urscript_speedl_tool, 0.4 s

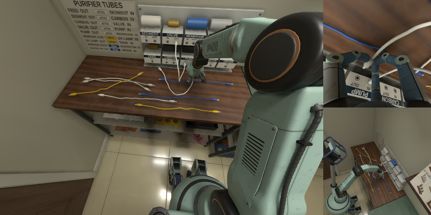R 186 520 517, 2 95 30, -100 -1 7, 8, tips 0 -26 131, 4 -2 133, -5 -2 133. Base. Head 6 60. Camera 566, 0 87 50, 100 0 0

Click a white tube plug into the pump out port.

speedl(in_tool([-0.123, -0.003, 0.042, -0.08, 0.00, -0.25]), a=5)
rq_move(214)
set_thumb([0.000, 0.000, 0.000])
set_index([0.000, 0.000, 0.000])
set_middle([0.000, 0.000, 0.000])
set_base([0.000, 0.000, 0.000])
set_head([0.00, 0.00])
